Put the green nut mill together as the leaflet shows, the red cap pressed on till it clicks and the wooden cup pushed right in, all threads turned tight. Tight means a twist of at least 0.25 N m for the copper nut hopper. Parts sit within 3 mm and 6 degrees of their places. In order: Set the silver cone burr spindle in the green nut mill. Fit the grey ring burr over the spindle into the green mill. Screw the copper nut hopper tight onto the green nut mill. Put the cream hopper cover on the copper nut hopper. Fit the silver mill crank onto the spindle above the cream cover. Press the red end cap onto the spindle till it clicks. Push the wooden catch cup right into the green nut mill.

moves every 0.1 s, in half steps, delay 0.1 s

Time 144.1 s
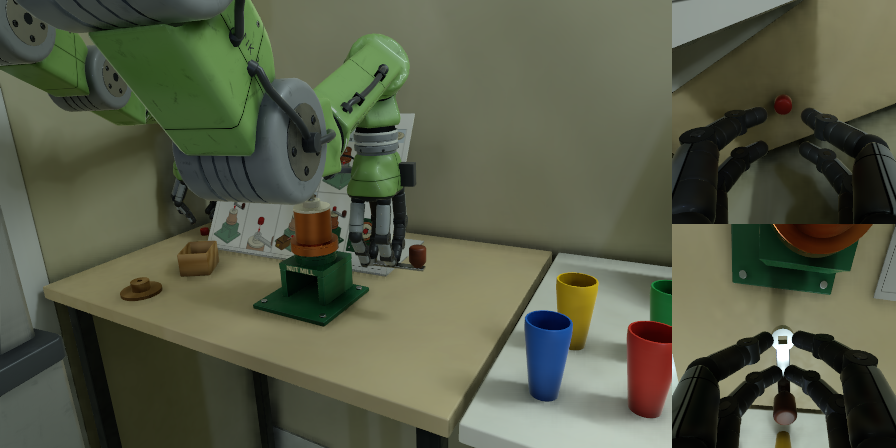C518 R507567423501600501541499591016t518483646i518515646m482507647r482490646e480517350 L411581534493599513413500451029t518523647i518477646m482477647r482523647e401503451

R460404531500510502500e506452534 Le500502502
R456406531500510500500
R454412533498508500500
R448434536498508500500
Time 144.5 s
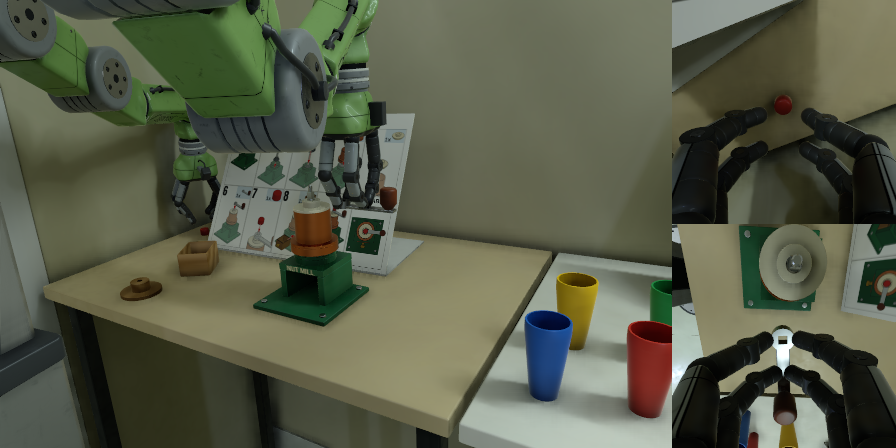C518 R497545431501600500548499588016t518483646i518515646m482507647r482490646e481505359 L411581534493599513413500451029t518523647i518477646m482477647r482523647e401503451

R449460538500508502500
R456488531500506502500
R470506522500504502500
R485510509
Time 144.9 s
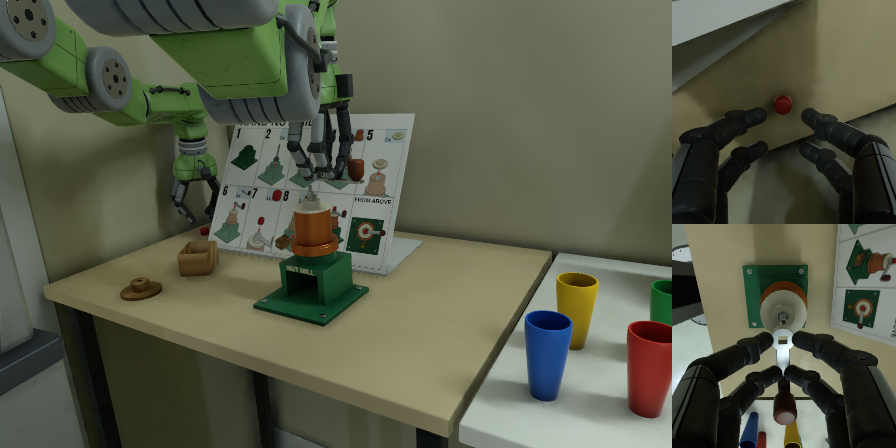C518 R489541438500600500552500586016t518483646i518515646m482507647r482490646e481503364 L411581534493599513413500451029t518523647i518477646m482477647r482523647e401503451

hold
hold
hold
R500498498
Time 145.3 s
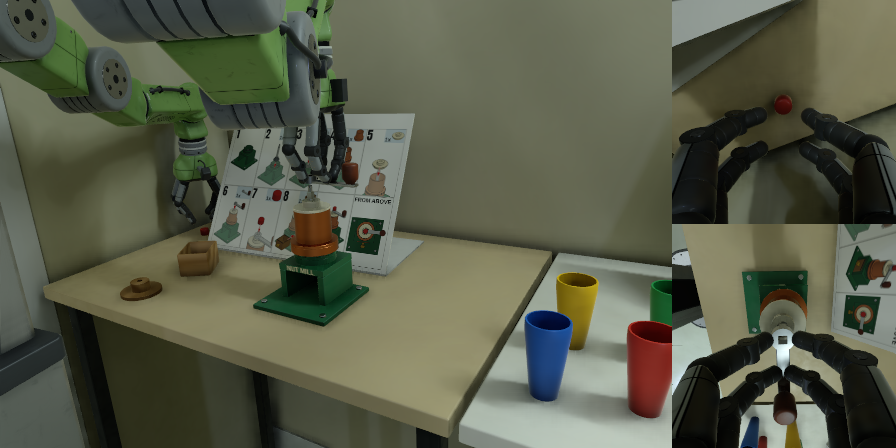C518 R488542438500600500552500585016t518483646i518515646m482507647r482490646e481504366 L411581534493599514413500451029t518523647i518477646m482477647r482523647e401503451

hold
R500500500
R500502500
R500506498
